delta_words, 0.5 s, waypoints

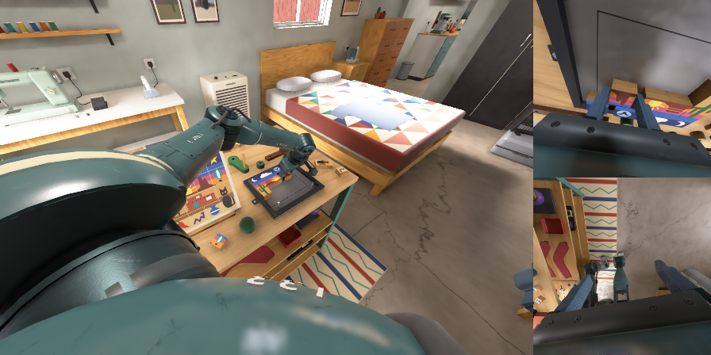R 375 247 33, 0 100 0, 77 0 -64, 110. L 84 531 576, -22 93 30, -82 0 -58, 44. Base. Head 39 44. Camera 566, 0 69 72, 100 0 0

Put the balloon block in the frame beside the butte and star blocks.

R right 0 L left 2 up 38 near 3 cw 1 B500500500
